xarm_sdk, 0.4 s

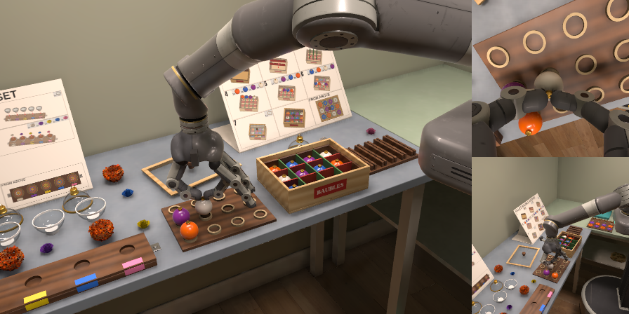R 540 363 863, 0 0 -100, -63 -78 0, 2, tips 0 -15 158, 30 106 171, 0 10 161, -30 107 169. Base. Camera -213 811 1455, 70 -51 -49, -62 -78 -7
arm.set_servo_cartesian([539.8, 363.3, 863.3, 179.9, -0.1, -38.7])
arm.set_gripper_position(11)
arm.move_thumb(0.0, -15.0, 158.2)
arm.move_index(30.3, 106.0, 170.8)
arm.move_middle(0.0, 10.2, 160.7)
arm.move_ring(-30.3, 107.4, 169.4)
base.move(0.0, 0.0, 0.0)

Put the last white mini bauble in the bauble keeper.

arm.set_servo_cartesian([538.6, 361.9, 873.0, 179.9, -0.1, -38.7])
arm.set_gripper_position(0)
arm.move_thumb(0.0, -11.7, 156.4)
arm.move_index(30.3, 104.9, 171.3)
arm.move_middle(0.0, 5.6, 157.6)
arm.move_ring(-30.3, 105.5, 170.7)
base.move(-0.1, 0.0, 0.0)
